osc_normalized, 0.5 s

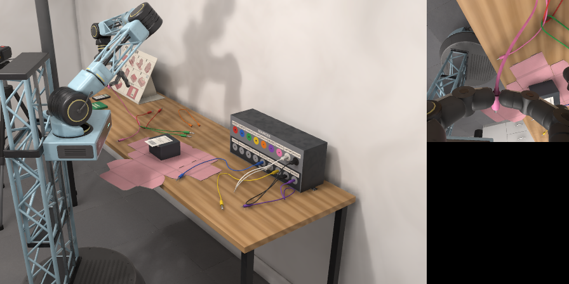R 107 579 268, 11 -30 -95, 98 18 6, 4, tips 0 -16 159, 30 95 177, 0 11 160, -30 95 176. Base. Camera 611 -1929 1112, 1 91 -42, 100 -1 0

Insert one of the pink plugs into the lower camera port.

[-0.003, 0.040, 0.419, -0.055, 0.055, 0.422, 1.00, 0.000, 0.000, 0.000, 0.000, 0.000, 0.000, 0.000, 0.000, 0.000, 0.000, 0.000, 0.000, 0.000, 0.000, 0.000]
